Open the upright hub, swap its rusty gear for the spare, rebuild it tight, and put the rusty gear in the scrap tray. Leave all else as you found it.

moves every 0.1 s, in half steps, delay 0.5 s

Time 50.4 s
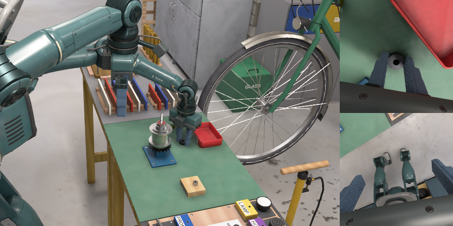C531 R477625465500600500503500400110e430583409 L525724570501600499581499442026e455646582

hold
hold
L500496500
L500486500
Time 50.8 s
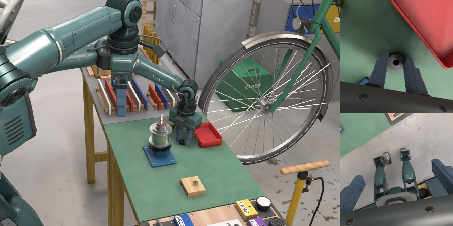C531 R477625465500600500503500400110e430583409 L525724570501600499581499442027e455646582

L500470500
L500448500500506500500
L500430500500514500503
L499414499500524500500
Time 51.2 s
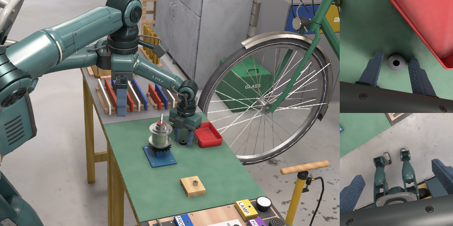C531 R477625465500600500503500400110e430583409 L525725569501600500581499442042e455647582

L494406497500530500503
L487406490500534500500
L481412480500536500500
L471424472501536501500
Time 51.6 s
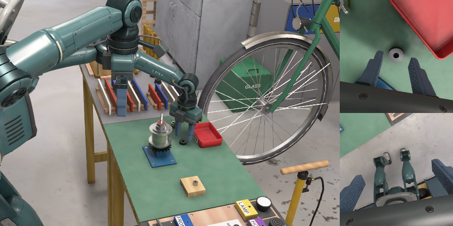C531 R478625465500600500503500400110e430583409 L525716569501600499579499439042e454643583

L461432465500536503504
L450442454499536501500e474458516
L443452446500536500500
L442464445500532500500
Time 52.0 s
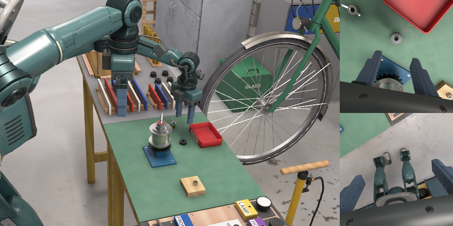C531 R477625465500600500503500400110e430583409 L523696568501600499563499422048e451633586

L447478451499526501500
L461510462499518501500
L476540478499512501503
L490562490
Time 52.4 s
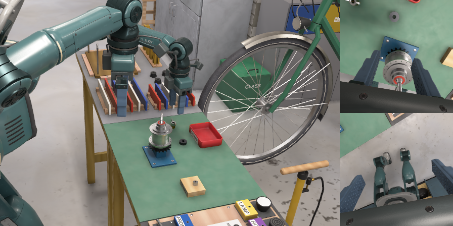C531 R478625465500600500503500400110e430584409 L514682559501600499539499408052e446624590

L497570497
L500556500500500500500
L500538500
L501518499
